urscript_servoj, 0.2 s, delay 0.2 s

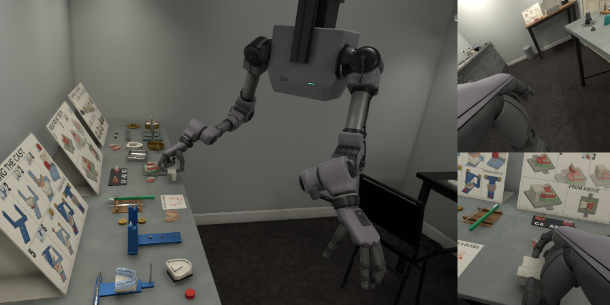R joints -28 22 111 -2 -44 72, 369 -374 36, 29 34 -90, 70 -71 -4, 18, tips 15 23 109, 23 68 109, 5 44 63, -12 42 57, -27 39 52. L joints 21 8 80 -26 -78 72, 572 428 122, 16 -2 -99, -34 -94 -4, 96, tips 15 12 123, 26 -105 124, 5 -106 125, -16 -106 122, -40 -102 103. Torso joints 591. Base. Camera 1264 561 596, -77 -55 -33, -61 79 9
servoj([-0.4853, 0.3755, 1.9430, -0.0302, -0.7646, 1.2652]) # right
rq_move(207) # right
set_thumb([0.015, 0.023, 0.109]) # right
set_index([0.023, 0.068, 0.109]) # right
set_middle([0.005, 0.044, 0.063]) # right
set_ring([-0.012, 0.042, 0.057]) # right
set_little([-0.027, 0.039, 0.052]) # right
servoj([0.3635, 0.1457, 1.3891, -0.4481, -1.3623, 1.2509]) # left
rq_move(0) # left
set_thumb([0.015, 0.012, 0.123]) # left
set_index([0.026, -0.105, 0.124]) # left
set_middle([0.005, -0.106, 0.125]) # left
set_ring([-0.016, -0.106, 0.122]) # left
set_little([-0.040, -0.102, 0.103]) # left
set_torso([0.591])
set_base([0.000, 0.000, 0.0000])

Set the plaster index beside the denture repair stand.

servoj([-0.4769, 0.3578, 1.9118, -0.0361, -0.7398, 1.2534]) # right
rq_move(246) # right
set_thumb([0.016, 0.031, 0.106]) # right
set_index([0.022, 0.060, 0.106]) # right
set_middle([0.005, 0.045, 0.063]) # right
set_ring([-0.012, 0.042, 0.056]) # right
set_little([-0.027, 0.040, 0.051]) # right
servoj([0.3638, 0.1459, 1.3888, -0.4471, -1.3627, 1.2505]) # left
set_base([0.000, 0.000, -0.0004])
